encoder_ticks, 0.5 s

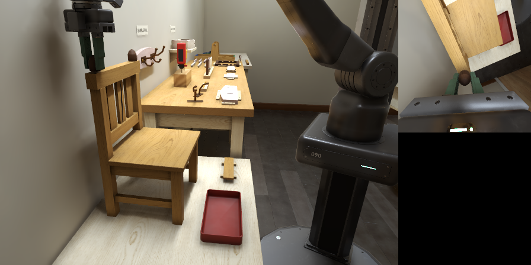R joints 45 60 24 0 96 -51, 521 -549 442, 0 0 -100, -11 99 0, 27. Torso joints 457. Base. Camera 941 35 531, -78 -51 -37, -55 83 1
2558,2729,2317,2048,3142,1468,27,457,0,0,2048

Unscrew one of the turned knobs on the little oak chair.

2559,2729,2316,2048,3145,1388,42,457,0,0,2048
